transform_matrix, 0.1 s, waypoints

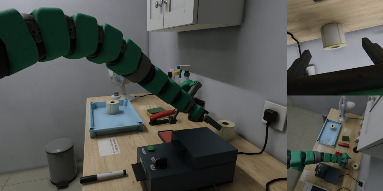R 844 269 84, 79 3 -61, -3 100 0, 110. Camera 402 -339 400, 26 93 -28, 96 -27 -1
matrix: -0.607 -0.035 0.794 0.844 -0.017 0.999 0.031 0.269 -0.794 0.005 -0.608 0.084; gripper: 0.110

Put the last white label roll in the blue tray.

matrix: -0.608 -0.034 0.793 0.880 -0.016 0.999 0.030 0.264 -0.794 0.005 -0.608 0.051
